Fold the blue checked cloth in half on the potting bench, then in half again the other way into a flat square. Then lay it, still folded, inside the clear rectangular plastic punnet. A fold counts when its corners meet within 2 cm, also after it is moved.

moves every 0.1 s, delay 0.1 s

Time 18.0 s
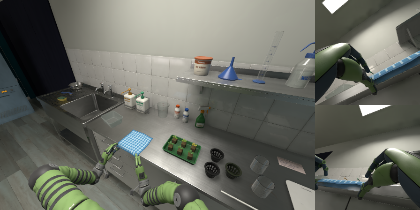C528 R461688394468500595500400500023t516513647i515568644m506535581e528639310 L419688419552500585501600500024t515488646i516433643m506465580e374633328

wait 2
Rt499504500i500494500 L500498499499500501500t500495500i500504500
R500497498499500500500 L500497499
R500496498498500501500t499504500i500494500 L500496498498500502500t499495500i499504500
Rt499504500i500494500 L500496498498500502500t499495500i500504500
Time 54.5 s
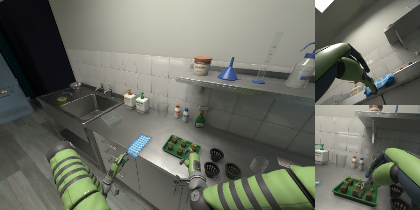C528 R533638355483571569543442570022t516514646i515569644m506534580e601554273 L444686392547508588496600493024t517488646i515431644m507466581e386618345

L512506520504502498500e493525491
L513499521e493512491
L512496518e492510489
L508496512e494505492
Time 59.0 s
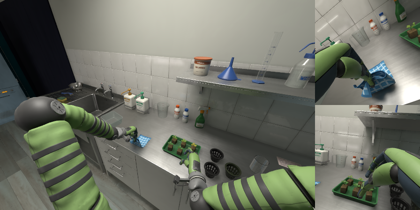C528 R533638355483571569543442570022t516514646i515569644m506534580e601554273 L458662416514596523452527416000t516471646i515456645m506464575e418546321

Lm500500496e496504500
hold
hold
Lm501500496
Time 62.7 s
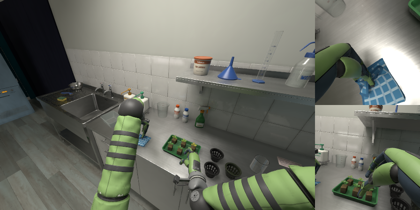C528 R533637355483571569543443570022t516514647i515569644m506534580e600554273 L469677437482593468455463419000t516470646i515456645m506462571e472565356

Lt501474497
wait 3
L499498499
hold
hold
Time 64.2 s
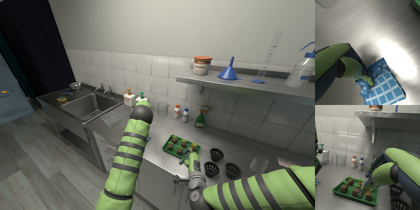C528 R533637355483571569543442570022t516514646i515569644m506534580e601554273 L468677439475586456458450424000t516470646i515456645m506462571e480574361

L501500501492500505500e510527511
hold
hold
hold
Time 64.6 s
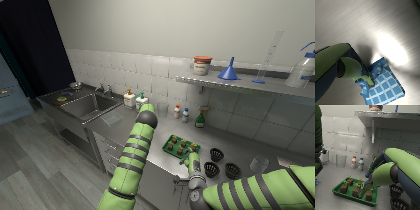C528 R532637355483571569543442570022t516514646i515569644m506534580e600554273 L468678439469579447462438431000t516470646i515456645m506462571e485584365

hold
L500498500t500479498i504522487m500501498
L501496501t499496501i501502495m500501501e503504500
L501495501t499514501i499477500m500504506e505506501
L502495501t498522500i499474499m500502506e507506500
L502495501501501500500t498523498i500473499m500501504e506505500
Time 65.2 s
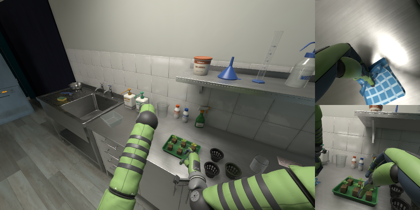C528 R532637355483571569543443570022t516514647i515569644m506534580e601554273 L469677440469579447462438431000t516471647i515451644m506464573e486585365

L502494501t499512499i501488499m501500503e506504500
L502492502502502498500t499503499i500497499m501500503e504500497
L503488502504503497500i500500501e504495497
L503483503507505495500m500500503
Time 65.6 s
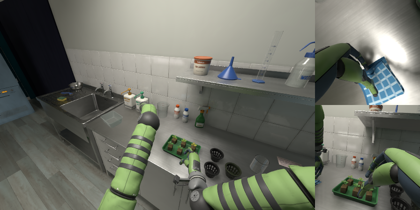C528 R532637355483571569543443570022t516514647i515569644m506534580e600554273 L469676441469579448461439431030t516492646i515426643m507466577e488586365

L503479503511506493500
L502480500513508491500i500501500
L501484497515510490500
L500490492516511489500
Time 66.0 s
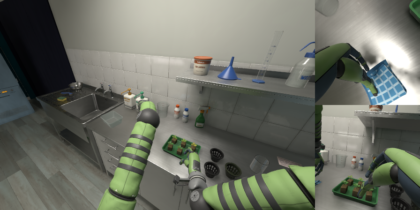C528 R532637355483571569543443570022t516514647i515569644m506534580e600554273 L470671443472586458452450428029t516490646i515427644m506465578e487578361

L499494489517511488500
L498496487517511488500
L497497487517511488500
L497498487517511489500
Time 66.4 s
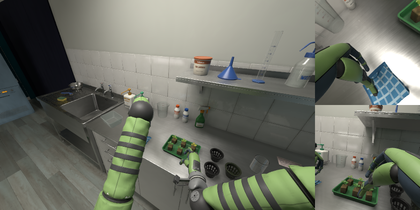C528 R532637355483571569543443570022t516514646i515569644m506534580e600554273 L470669441480596479438471427029t516490646i515427644m506465578e479564354

L497499487517511489500
L498499487516511489500
L497498487516511488500
L497498487516511488500
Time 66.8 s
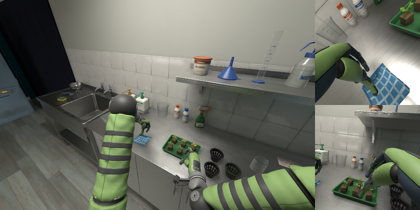C528 R533637355483571569543443570022t516514647i515569644m506534580e601554273 L470669439492600499426493433029t516490646i515427644m506465578e464555349

L496499487517511488500e449496491
L497499487517511488500e454500494
L497500488517511489500
L497499489517511489500
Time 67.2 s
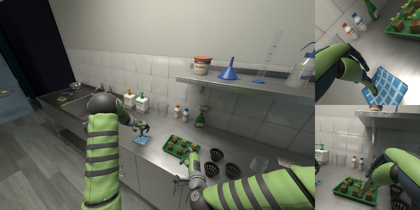C528 R533637355483571569543443570022t516514647i515569644m506534580e601554273 L470669436506598518419516443029t516490646i515427644m506465578e448553346

L497500489516511489500
L497500491514509490500
L498500493511507493500
L499500495507504496500
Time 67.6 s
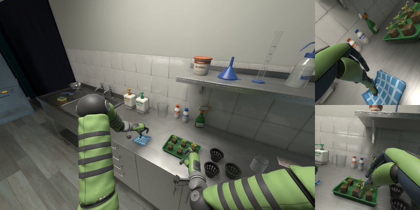C528 R533637355483571569543443570022t516514646i515569644m506534580e601554273 L470669434520593532417533456029t516490646i515427644m506465578e439555346

hold
L500498498501501499500
hold
hold
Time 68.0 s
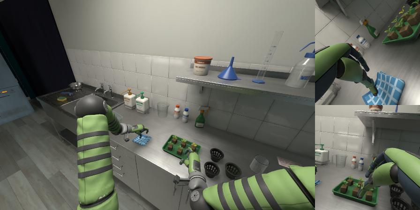C528 R533637355483571569543443570022t516514646i515569644m506534580e601554273 L470669433526588539416541463029t516490646i515427644m506465578e438556346

hold
L500499508
L499498518
L498498528
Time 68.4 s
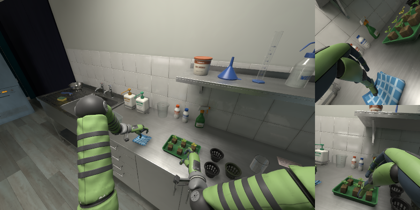C528 R533637355483571569543442570022t516514646i515569644m506534580e601554273 L470669433526588538416541463029t516490646i515427644m506465578e438556347

L497499531
L498504527
L499510519
L500514512
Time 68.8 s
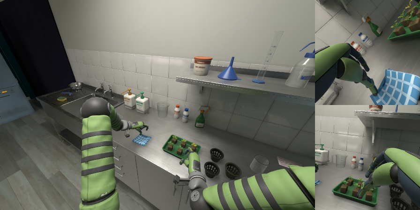C528 R533637355483571569543443570022t516514647i515569644m506534580e601554273 L469669443526589538416541463029t516490646i515427644m506465578e439561351

L500514507
L500513505
L500511504
L500510503
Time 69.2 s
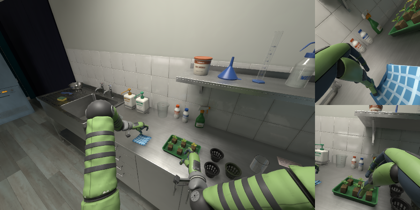C528 R533637355483571569543443570022t516514646i515569644m506534580e601554273 L469674447527589538416541463029t516490646i515427644m506465578e440566355

L500508503
L500505502
Lt498501500
Lt498502500
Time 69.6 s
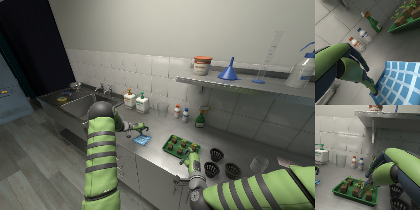C528 R533637355483571569543442570022t516514646i515569644m506534580e601554273 L469677449526588538416541463028t516490646i515427644m506465578e440568358

L500502499
L500495498
L500488497
L502481491t497503499
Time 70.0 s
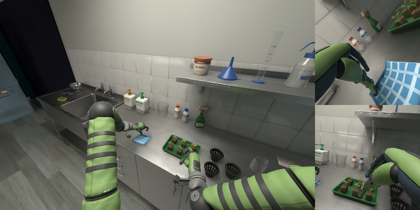C528 R533637355483571569543442570022t516514646i515569644m506534580e601554273 L469677449526589538416541463029t516490646i515427644m506465578e440568358

L503478484t498501500
L505479473t499500500
L506485466
L505491465
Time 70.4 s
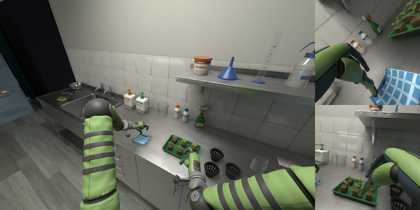C528 R533637355483571569543443570022t516514647i515569644m506534580e601554273 L469671445526588538416541463030t515492646i515427644m506466578e440562353

L504496470
L502498481
hold
hold
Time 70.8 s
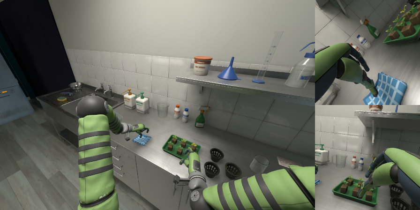C528 R533637355483571569543442570022t516514646i515569644m506534580e601554273 L471669435526588539417541463030t516492646i515427644m506466578e438557347

hold
L499499510
L498499521
L496499533
L495500537
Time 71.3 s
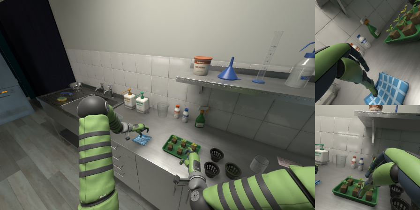C528 R533637355483571569543442570022t516514646i515569644m506534580e601554273 L470669437526589538416541463030t516492646i515427644m506466578e439558349

L496503534
L497506528
L498510518
L499512509
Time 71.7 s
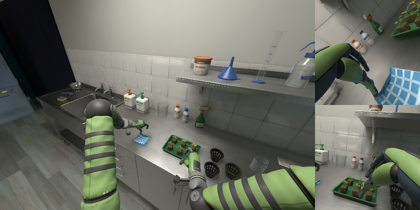C528 R533637355483571569543443570022t516514646i515569644m506534580e601554273 L469670449526589538416541463030t516492646i515427644m506466578e440564355

L500513503
L501512500
L501511499
L500510499
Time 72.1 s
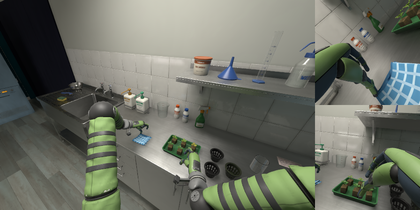C528 R533637355483571569543442570022t516514646i515569644m506534580e601554273 L469675452526589538416541463030t516492646i515427644m506466578e440568358

L500507499
Lt499499500
hold
hold
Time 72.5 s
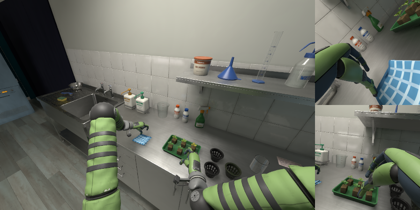C528 R533637355483571569543442570022t516514646i515569644m506534580e601554273 L469677452526588538416541463030t515491646i515427644m506466578e440570359

L500495498
L500486497
L501479490
L503475481
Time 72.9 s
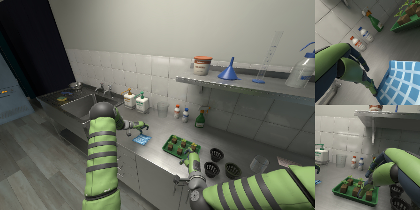C528 R533638355483571569543443570022t516514646i515569644m506534580e601554273 L469676452526589538416540463029t516491646i515427644m506465578e441569358

L505480468t499500500
L506486460
L505493461
L503497467
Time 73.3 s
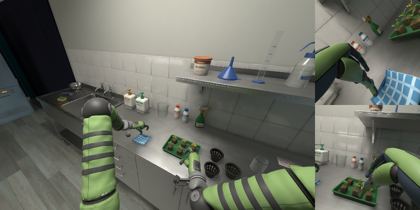C528 R533637355483571569543443570022t516514646i515569644m506534580e601554273 L470669442526588539416541463030t516491646i515427644m506466578e439561352

L502499479
hold
hold
hold
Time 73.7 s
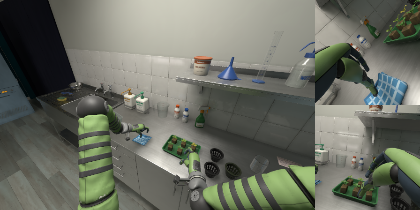C528 R533637355483571569543443570022t516514646i515569644m506534580e601554273 L471669435526588539417541463030t516491646i515427644m506466578e438557347

L501506500
L501513501499501500500
L501518501
L500517500
L500515499
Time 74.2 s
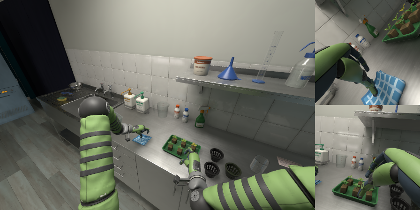C528 R533637355483571569543443570022t516514646i515569644m506534580e601554273 L471672436527589538416541464030t516491646i515427644m506466578e438559350

L501512499
L501508499
hold
L500502498
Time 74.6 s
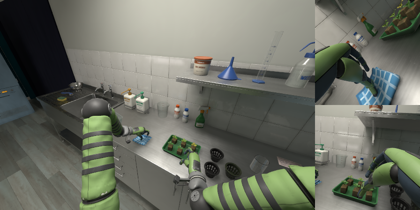C528 R533637355483571569543442570022t516514647i515569644m506534580e601554273 L471677436527589537416541464030t516491646i515427644m506466578e439562352

hold
hold
L490502494t499501500
L478501490500501500500
L466501486500502500500
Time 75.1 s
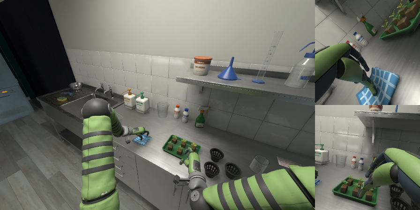C528 R533637355483571569543443570022t516514647i515569644m506534580e601554273 L470677435527589537416540464028t515489647i515427644m506465578e438562352

L460501483500502500500
L459501482500502500500t498504499
L459501481500502500500
L459501482500502500500
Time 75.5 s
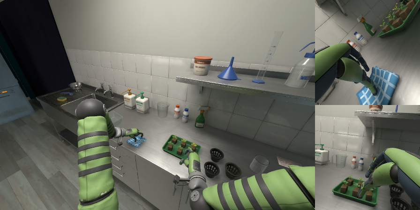C528 R533637355483571569543443570022t516514646i515569644m506534580e601554273 L459677431527589537415540465028t515489647i515427644m506465578e434562351

L459501482500503500500t498504499
L462501484
L467501486500502500500t499505499
L478501490
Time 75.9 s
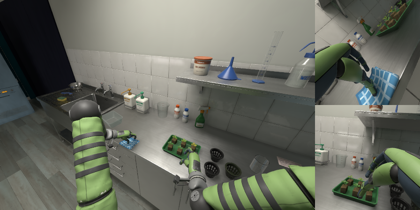C528 R533637355483571569543442570022t516514646i515569644m506534580e601554273 L444677425528589536414540468029t514490646i515427644m506465578e429562349

hold
Lt499504499
hold
L499501498t499505499
hold
L498495497501499498500t500504499
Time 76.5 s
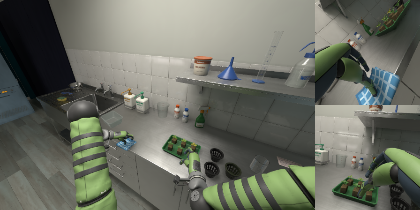C528 R533637355483571569543443570022t516514646i515569644m506534580e601554273 L441677424528589536414540469030t514491646i515427644m506465578e427562349

L497486495502499496500
L494479491504497493500m500501502
L491477487507496489500t499501499
L488484482509494486500t499499500
